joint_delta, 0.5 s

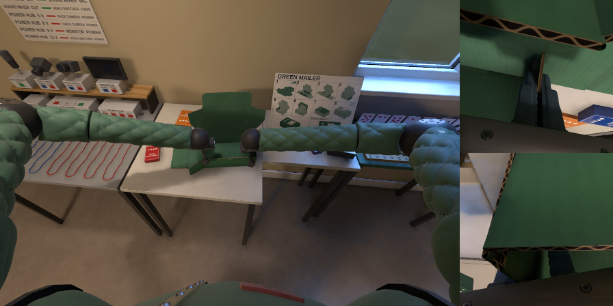R joints 68 36 -100 106 32 -76 78, 760 -114 29, 50 -14 -85, -6 98 -19, 21. L joints 76 38 -111 107 32 -64 95, 771 125 37, 55 3 -83, -5 100 0, 2. Torso joints 759. Base. Head 0 50. Camera 140 0 753, 64 0 -77, 0 -100 0

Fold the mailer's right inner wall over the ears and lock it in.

R487493494481482503505513 L499500500499494501502498 T499 B500500500
